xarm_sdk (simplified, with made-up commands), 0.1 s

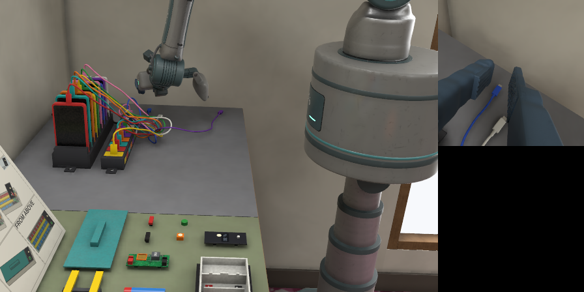R 594 -292 88, 24 -86 -45, -95 -30 6, 25. Base. Camera 444 1160 539, -4 -91 -40, -100 2 4
arm.set_servo_cartesian([593.5, -292.1, 88.3, 172.1, -63.2, -65.4])
arm.set_gripper_position(237)
base.move(0.0, 0.0, 0.0)

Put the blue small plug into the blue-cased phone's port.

arm.set_servo_cartesian([597.2, -309.5, 58.5, 168.9, -68.9, -61.5])
